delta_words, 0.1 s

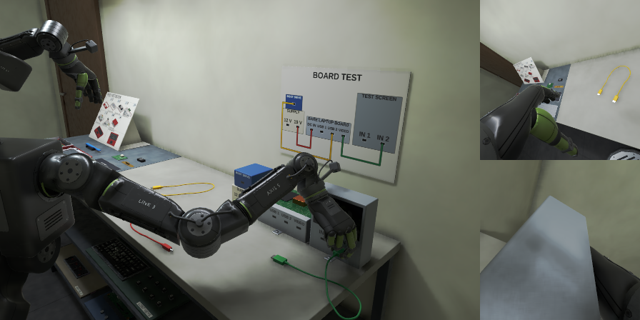R 245 471 730, 12 99 6, 56 -2 -83, 15, tips 12 31 124, 25 59 125, 6 62 125, -10 40 61, -20 38 55. L -481 162 1087, 0 100 0, -14 0 -99, 96, tips 15 12 123, 21 -106 124, 4 -106 125, -13 -107 122, -28 -104 102. Base. Camera 521, 0 31 95, 100 0 0

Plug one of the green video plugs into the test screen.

R left 2 near 2 tipaway 0 close 14t507535484i496482492m499485493r500500500l501500500 L right 1 away 1 tipaway 0 B500500500
